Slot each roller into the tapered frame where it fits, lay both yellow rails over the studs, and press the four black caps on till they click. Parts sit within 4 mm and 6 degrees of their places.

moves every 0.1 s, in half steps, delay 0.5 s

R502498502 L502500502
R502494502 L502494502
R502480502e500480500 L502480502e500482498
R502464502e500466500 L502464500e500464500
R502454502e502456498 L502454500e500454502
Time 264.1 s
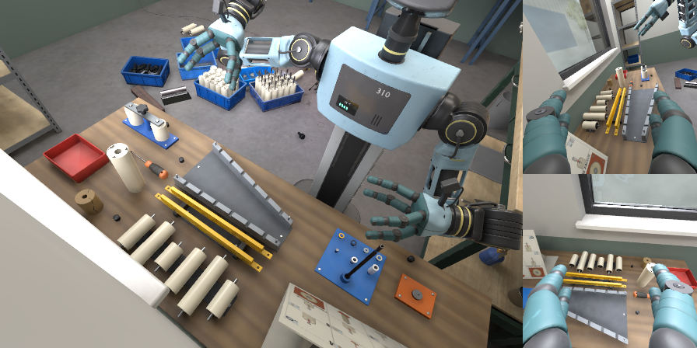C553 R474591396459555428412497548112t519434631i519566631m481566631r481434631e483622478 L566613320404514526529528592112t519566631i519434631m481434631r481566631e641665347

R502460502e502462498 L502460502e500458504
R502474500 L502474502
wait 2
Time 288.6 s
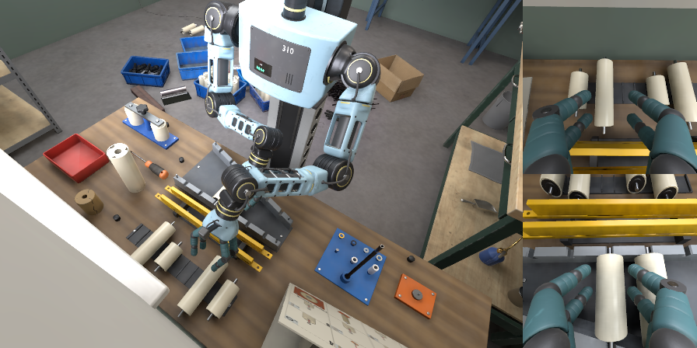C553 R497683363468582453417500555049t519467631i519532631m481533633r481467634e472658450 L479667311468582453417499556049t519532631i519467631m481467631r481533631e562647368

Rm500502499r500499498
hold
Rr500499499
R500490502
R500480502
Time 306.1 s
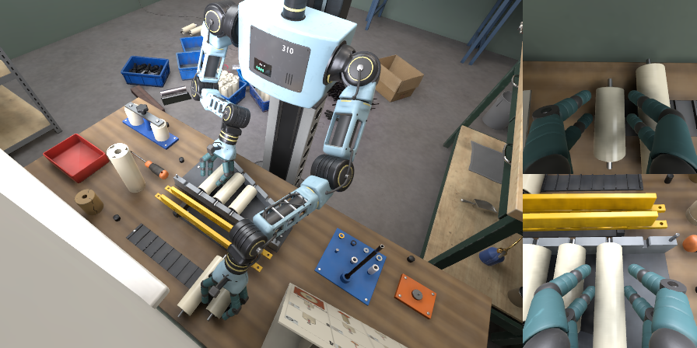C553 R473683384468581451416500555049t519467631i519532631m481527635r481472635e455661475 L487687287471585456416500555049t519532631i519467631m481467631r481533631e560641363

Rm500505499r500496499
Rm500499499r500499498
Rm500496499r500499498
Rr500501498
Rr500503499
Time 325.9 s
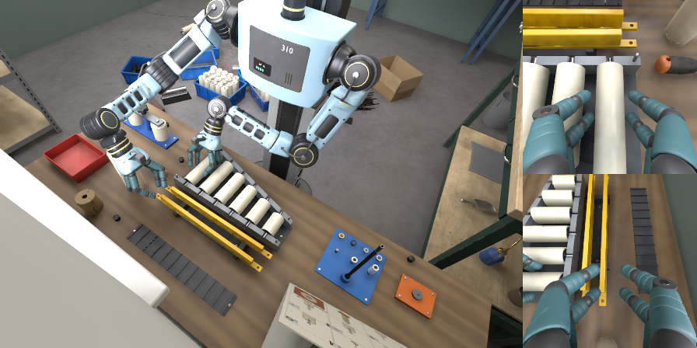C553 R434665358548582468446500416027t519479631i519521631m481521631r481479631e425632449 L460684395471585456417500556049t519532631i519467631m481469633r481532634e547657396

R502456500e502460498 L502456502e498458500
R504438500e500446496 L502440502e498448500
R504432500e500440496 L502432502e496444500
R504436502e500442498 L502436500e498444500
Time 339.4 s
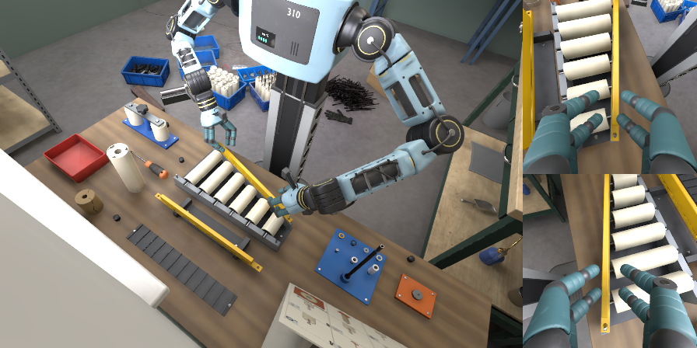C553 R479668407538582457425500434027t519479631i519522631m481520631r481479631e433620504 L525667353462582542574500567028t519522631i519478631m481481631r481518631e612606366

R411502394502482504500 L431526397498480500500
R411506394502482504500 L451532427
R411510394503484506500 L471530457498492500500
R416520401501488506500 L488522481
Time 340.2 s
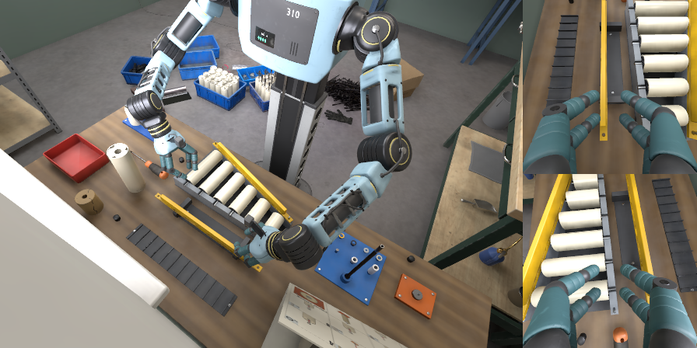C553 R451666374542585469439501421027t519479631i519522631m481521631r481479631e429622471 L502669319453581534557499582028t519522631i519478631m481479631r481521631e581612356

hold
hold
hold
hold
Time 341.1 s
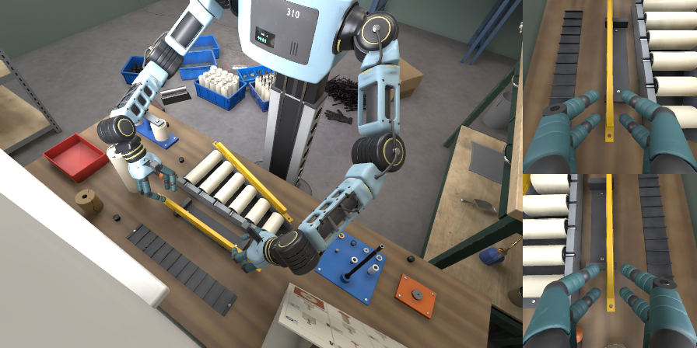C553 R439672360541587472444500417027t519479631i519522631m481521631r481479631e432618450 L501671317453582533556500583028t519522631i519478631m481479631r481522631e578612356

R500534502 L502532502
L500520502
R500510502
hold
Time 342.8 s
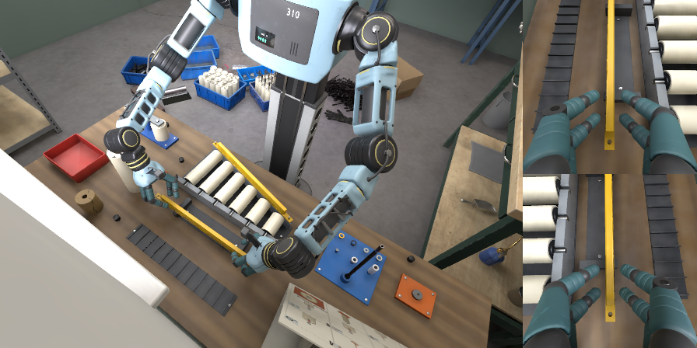C553 R439681359541587472444500417027t519479631i519522631m481521631r481479631e434619449 L501680317452582532556500583028t519522631i519478631m481479631r481522631e574614357

Lm500515493r500485493
Lm500515493r500485493
hold
hold
hold
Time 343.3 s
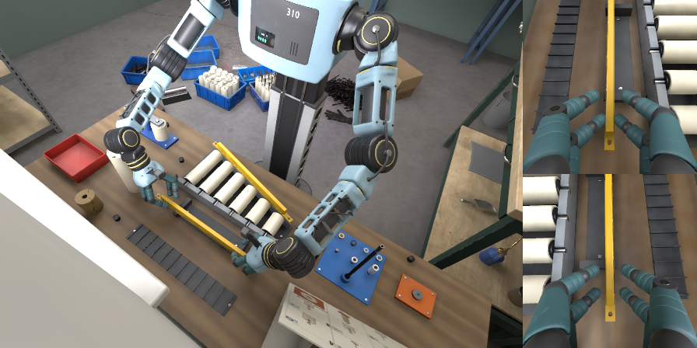C553 R439681359541587472444500417027t519479631i519522631m481521631r481479631e434619449 L501680317452582532556500583028t519522631i519478631m481488630r481512630e574614357

Rm500490500r500511499
Rm500487497r500513497
Rm500486497r500513497
Rm500486495r500513496
Rm500485494r500514495
Rm500485493r500514494
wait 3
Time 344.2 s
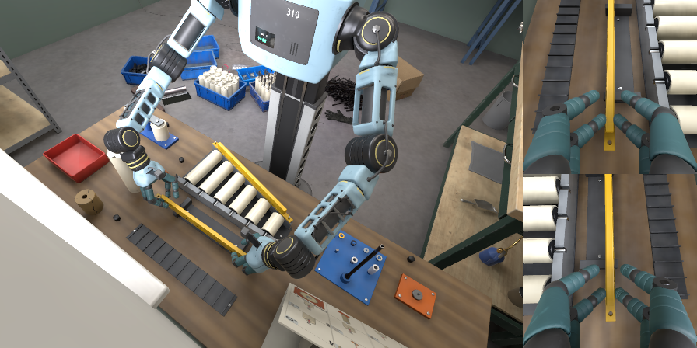C553 R439681359541587472444500417027t519479631i519522631m481513630r481488630e434619449 L501680317452582532556500583028t519522631i519478631m481489630r481512630e574614357

R500492504 L502490504
R500482504 L502480504
R502464504 L502462504
R505448509 L507448509
R519438528 L521440528
R536438550500498500500 L538440552
R551450568 L553450572500498500500e605490516
R555464576 L560464579
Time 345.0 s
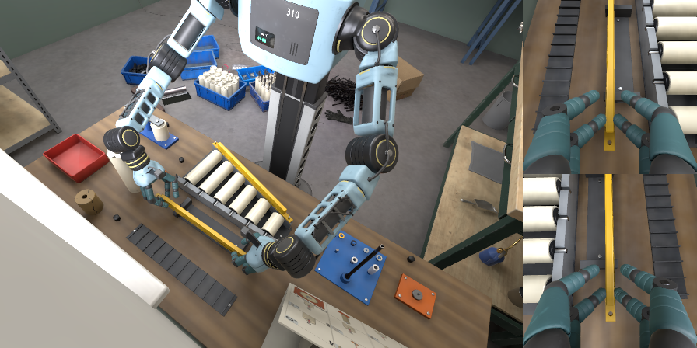C553 R439680359541587472444500417027t519479631i519522631m481512630r481489630e434619449 L501679317452582532556500583028t519522631i519478631m481489630r481512630e575614357

R546484563500498500500 L548482567
R531498543 L532498545
R515504522 L517504524
hold
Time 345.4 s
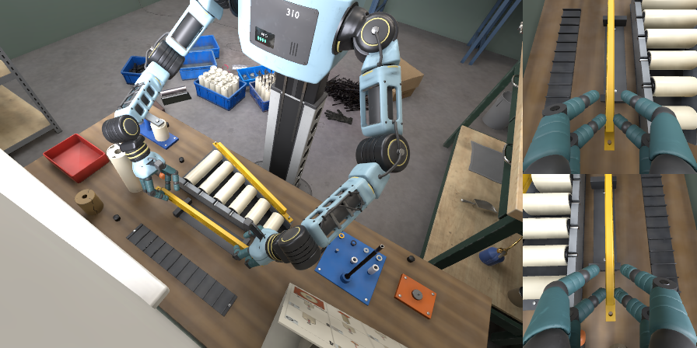C553 R441672362541587471444499417027t519479631i519522631m481512630r481489630e431620454 L503671320452582531555501583028t519522631i519478631m481489630r481512630e583613358

hold
hold
hold
hold
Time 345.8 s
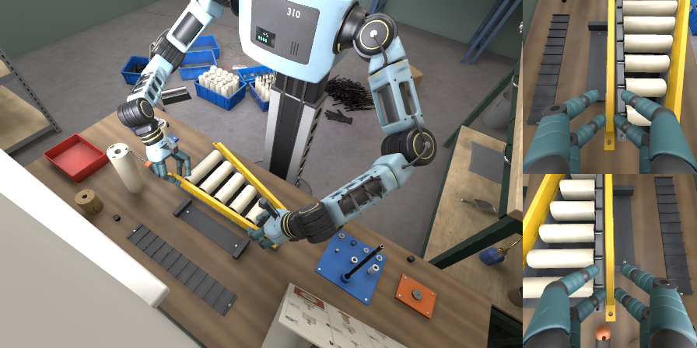C553 R449667372541587471444499417027t519479631i519522631m481512630r481489630e429622465 L511667331452582530554501584028t519522631i519478631m481489630r481512630e598611361

R505502511 L505502509
R508504517 L508506517
R511508523 L513508521
R513508523 L513510523
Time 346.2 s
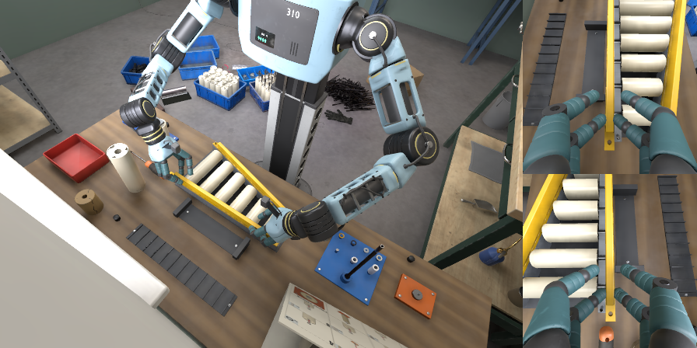C553 R449668373541587472445499417027t519479631i519522631m481512630r481489630e429622465 L512667332452582531555500584028t519522631i519478631m481489630r481512630e599611361

R508510517 L510512517
R505514511 L505514509
R501516506 L502516504
R500520504 L502520502
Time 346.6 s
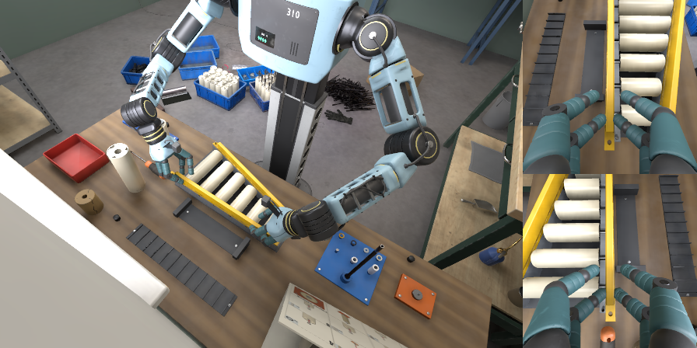C553 R450669374541587472445500417027t519479631i519522631m481512630r481489630e429622466 L513668333452582531555500584028t519522631i519478631m481489630r481512630e600611362

R500522502 L502522502
R500522504 L502522502
R500520504 L500518502500500500500
R500516504 L500514502
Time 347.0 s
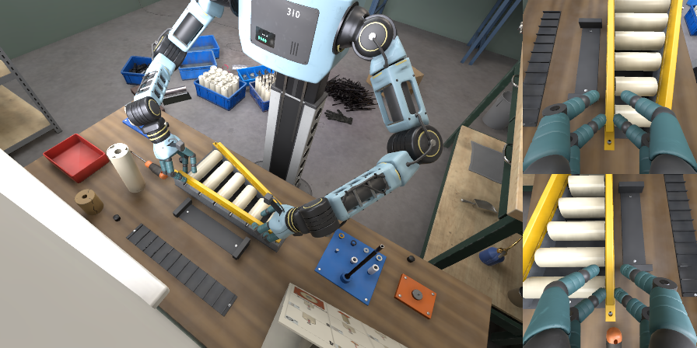C553 R452670377541587472445499417027t519479631i519522631m481512630r481489630e430623469 L514670335452582531555500584028t519522631i519478631m481489630r481512630e602611363

hold
L502504502
R500500502
hold
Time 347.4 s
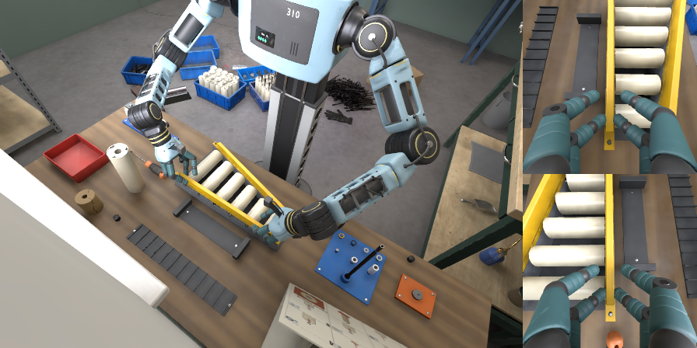C553 R452674377542587472445500417027t519479631i519522631m481512630r481489630e430624469 L514673335452582531555500584028t519522631i519478631m481489630r481512630e601613363

hold
L500500502e493514507
Re494496497 Le485536522
Le475558539
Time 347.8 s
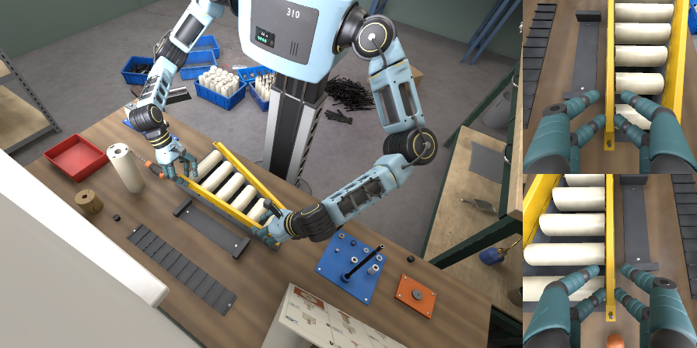C553 R452676377541587472445499417027t519479631i519522631m481512630r481489630e431624469 L514675335452582531555500584028t519522631i519478631m481489630r481512630e600613364

Le462572553
L500500502500500500500e449574561
Le437572564
Le427568565
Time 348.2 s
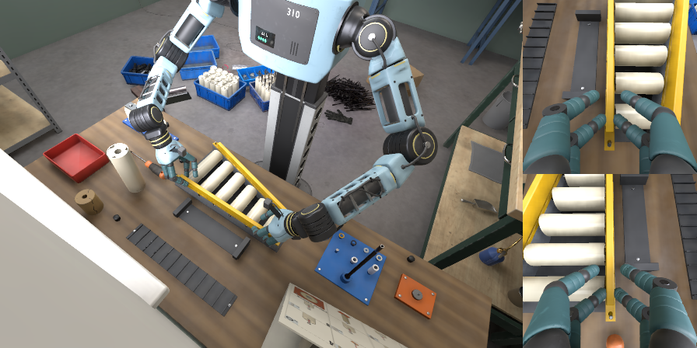C553 R452676377541587472445499417027t519479631i519522631m481512630r481489630e431624469 L514675335452582531555500584028t519522631i519478631m481489630r481512630e600614364

L502500502e417560564
Le411550561
Le429534545
hold
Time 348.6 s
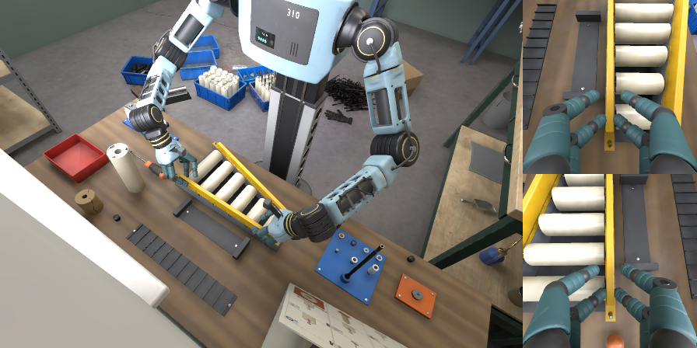C553 R452676377541587472445499417027t519479631i519522631m481512630r481489630e430624469 L514675335452582531555500583028t519522631i519478631m481489630r481512630e596623371

hold
L502500502
hold
hold
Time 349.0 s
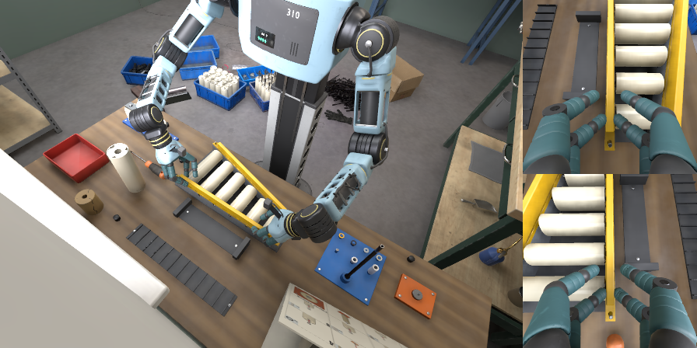C553 R452676377541587472445499417027t519479631i519522631m481512630r481489630e430624469 L514675335452582532555501583028t519522631i519478631m481489630r481512630e584633381

Rm500491496r500508497 Lm500509496r500491496
Rm500498499r500501499 Lm500502499r500498499
R500496502t500498500i500502500m500502500r500498500 L500498502t500502500i500498500m500498500r500502500
Rt500499500i500501500m500502500r500498500 L500496502t500501500i500499500m500498500r500502500
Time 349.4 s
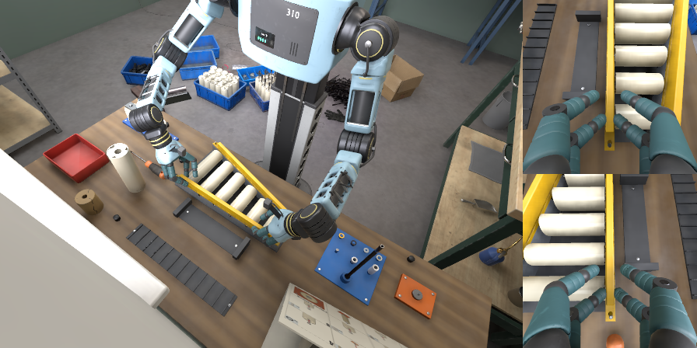C553 R452676377541587472445499417027t519479631i519522631m481512630r481489630e430624469 L514675335452582531555500583028t519522631i519478631m481489630r481512630e579636384

R500494502t500501500
R500494502t500501500 L500494502t500499500i500501500
R500492502 L502490502
R500486502500502500500 L502484502
R499470506500508500500 L513468505500494500500
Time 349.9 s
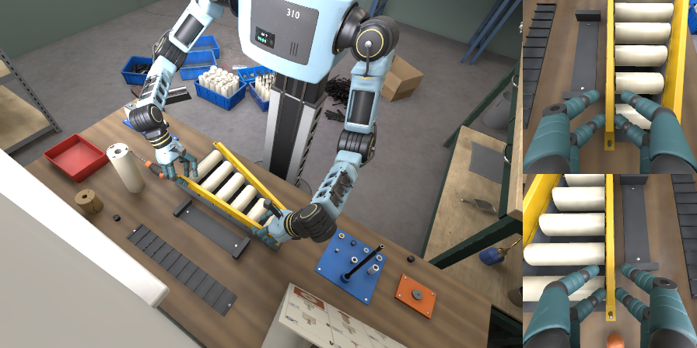C553 R452676377541587472445499417028t519478631i519522631m481514630r481487630e430624469 L514675335452582531555500583029t519523631i519478631m481487630r481513630e579636384

R496458515500516500500m500505500r500494500 L527454509500488500500m500499500r500502500
R489462527500528500500i500499500m500506501r500493501 L566454516500472500500m500494501r500506501
R485474542498538498500 L603464522500458500500m500493501r500506501e586508566
R484490548498544498500m500504501r500496501 L634478522500442500500r500505501e602504593
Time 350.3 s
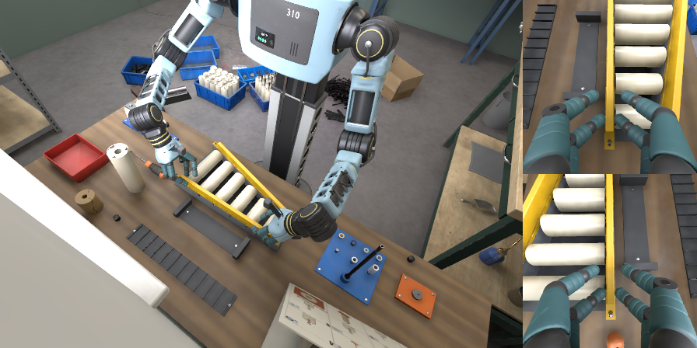C553 R451675377541587472445499417028t519478631i519523631m481515630r481487630e430624469 L514674335452582531555500583028t519522631i519478631m481486630r481514630e579636384

R484498548498546498500m500502500 L645488519500432500500
R483504544498548498500 L651498514502422500500
R483508542498548498500r500499500 L652504508502416500500t500499500m500499500r500502500
R483510540496548498500 L652508504502410500500r500501500
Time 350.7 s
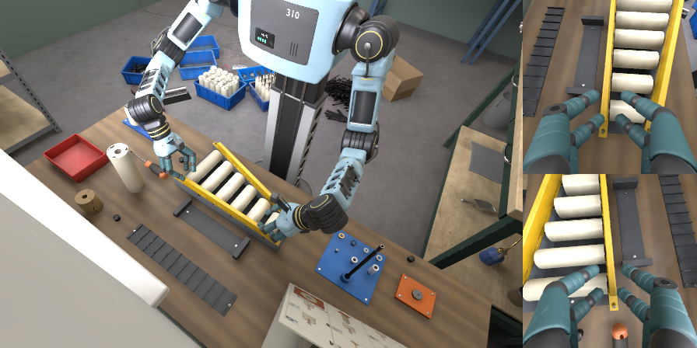C553 R450670379538587468437500423028t519478631i519522631m481519631r481482630e429623473 L520668336449582527547500588028t519522631i519478631m481484630r481517630e582636387

R487510540496548498500 L651510500500406498500
R486510538496548498500 L651512496500404498500
R486510538496550498500 L648512492500404498500
R486512538496550498500 L646514489500402498500
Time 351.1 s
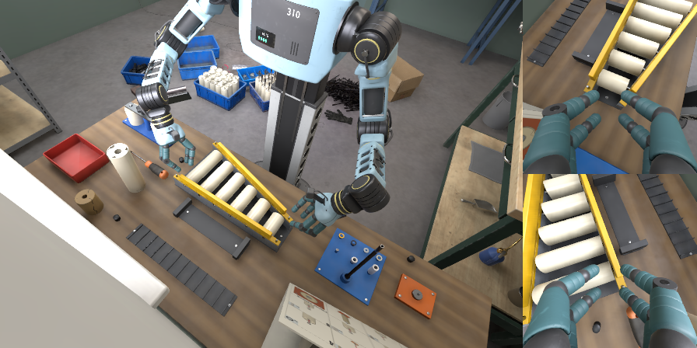C553 R447669386530586458419499441027t519478631i519522631m481521631r481479631e428622485 L542666338443582506512500599028t519522631i519478631m481479631r481520631e597637403

R486512538496550498500 L643516485500402498500
R486512538496548500500 L643516481500402498500
R486514538496548500500 L642518477500402498500
R487516540496548500500 L644520473500404498500
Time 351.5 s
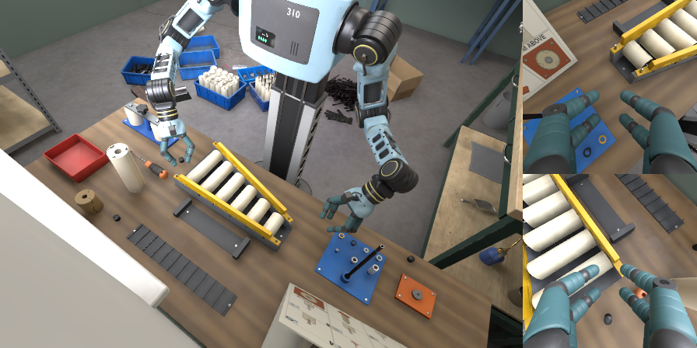C553 R444671392518585450406500465027t519478631i519522631m481521631r481479631e430621495 L565668337446581478462500593027t519521631i519478631m481479631r481521631e599636423

R485520540496550500500 L643522467500408498500
R485522540498548500500e547510539 L640524461500414498500
R485526540498544502500 L638526455500418498500
R488528532498536502500 L631530450500428498500
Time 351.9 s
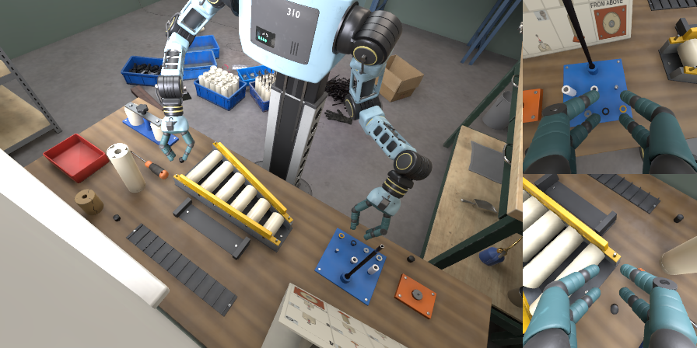C553 R442673398505584445400500491027t519478631i519522631m481521631r481479631e434621503 L588670334465582455421500561027t519521631i519478631m481479631r481521631e594635433

R493526523498526502500 L621534449500438498500
R497518512 L590534459500456498500
R499510506500508500500 L557530473500470498500
L529522486
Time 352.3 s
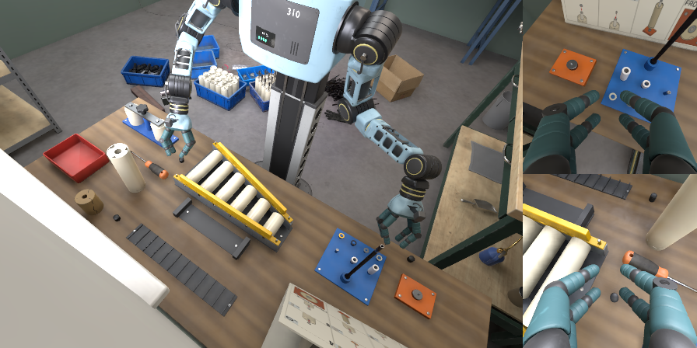C553 R439676404490583444402500518027t519478631i519522631m481521631r481479631e441622510 L611673328490582444401500517027t519521631i519478631m481479631r481521631e589637431

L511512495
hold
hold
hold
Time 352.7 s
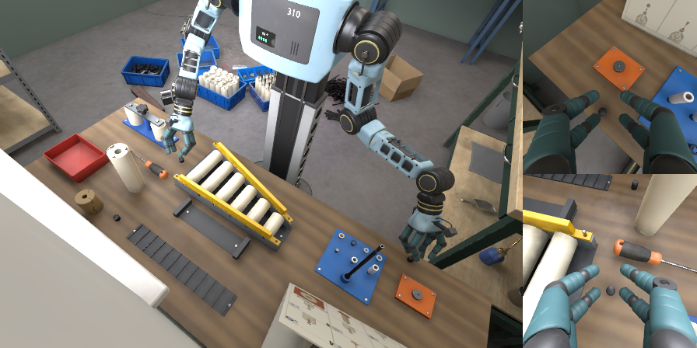C553 R438680408482582446405500531027t519478631i519522631m481521631r481479631e447624513 L629678320508582443401500486027t519521631i519478631m481479631r481521631e589639420

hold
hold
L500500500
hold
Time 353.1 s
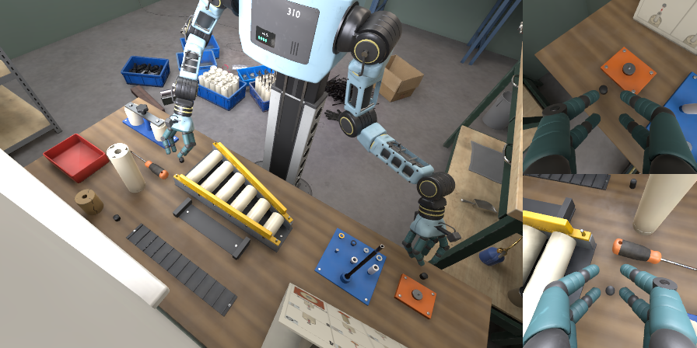C553 R437680408482582446405500532027t519478631i519522631m481521631r481479631e448624513 L631680319511582444402500481027t519521631i519478631m481479631r481521631e588640417

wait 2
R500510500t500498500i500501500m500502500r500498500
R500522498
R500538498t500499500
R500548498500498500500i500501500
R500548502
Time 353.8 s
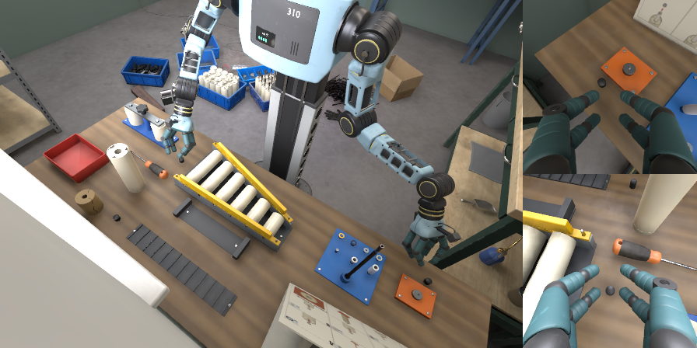C553 R437680408482582446405500532027t519478631i519522631m481521631r481479631e448624513 L631680319512582444402500481027t519521631i519478631m481479631r481521631e588640417

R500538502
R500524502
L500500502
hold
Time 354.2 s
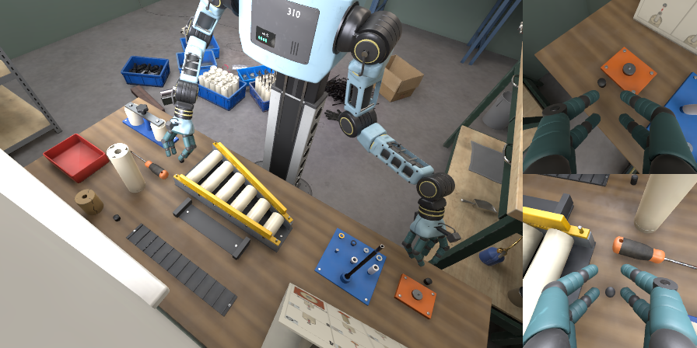C553 R437684407482582446405500532029t519477631i519522631m481523631r481477631e448625513 L631680319512582444402500481027t519521631i519478631m481479631r481521631e588640417

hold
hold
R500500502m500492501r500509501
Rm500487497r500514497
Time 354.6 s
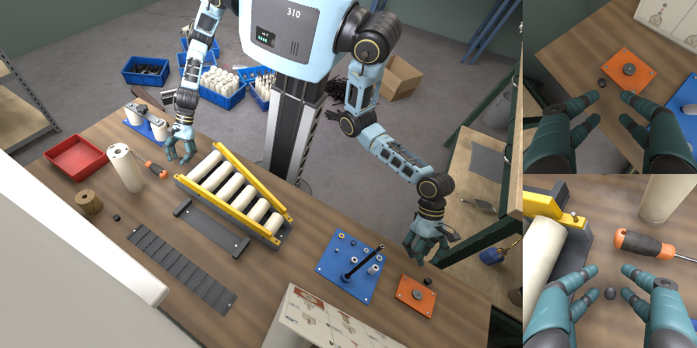C553 R437690407482582446405500531030t519477631i519523631m481523631r481477631e450627512 L631680319512582444402500481027t519521631i519478631m481479631r481521631e588640417

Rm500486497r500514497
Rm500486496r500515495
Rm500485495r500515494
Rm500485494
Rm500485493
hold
